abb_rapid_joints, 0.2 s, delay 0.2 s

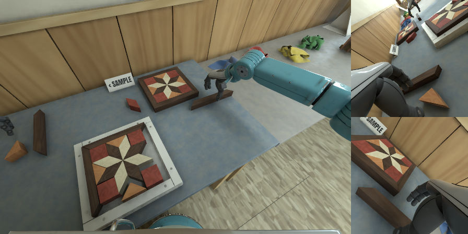R joints 77 34 -79 76 62 -50 21, 630 -166 56, 0 0 -100, 91 42 0, 63, tips 15 8 125, 21 86 126, 4 86 126. L joints 59 93 -71 74 136 -60 -80, 386 576 90, 0 0 -100, -72 69 0, 50, tips 15 -15 124, 21 -79 125, 4 -79 125. Torso joints 310. Base. Camera 142 0 518, 61 0 -80, 0 -100 0
T_ROB_R: MoveAbsJ [76.7,34.0,-78.9,76.0,61.6,-50.1,20.9], vmax, fine, tool0;
T_ROB_R: g_MoveTo 63.4;
T_ROB_R: Set_thumb [15.1,7.6,124.5];
T_ROB_R: Set_index [21.3,85.9,125.6];
T_ROB_R: Set_middle [4.3,86.0,125.7];
T_ROB_L: MoveAbsJ [58.7,92.6,-71.2,73.7,136.3,-59.9,-80.4], vmax, fine, tool0;
T_ROB_L: g_MoveTo 49.5;
T_ROB_L: Set_thumb [14.9,-14.6,124.3];
T_ROB_L: Set_index [21.2,-78.9,125.2];
T_ROB_L: Set_middle [3.9,-79.2,125.3];
Set_torso [310.3];
Set_base [0.0,0.0,0.0];

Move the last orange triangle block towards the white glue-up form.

T_ROB_R: g_MoveTo 63.8;
T_ROB_R: Set_thumb [14.8,7.2,124.5];
T_ROB_R: Set_index [21.2,86.1,125.6];
T_ROB_R: Set_middle [4.3,85.8,125.7];
T_ROB_L: MoveAbsJ [60.3,87.1,-68.4,66.1,133.1,-74.9,-93.8], vmax, fine, tool0;
T_ROB_L: g_MoveTo 49.7;
T_ROB_L: Set_thumb [15.0,-14.8,124.2];
T_ROB_L: Set_index [21.1,-78.5,124.8];
T_ROB_L: Set_middle [3.9,-79.3,125.3];
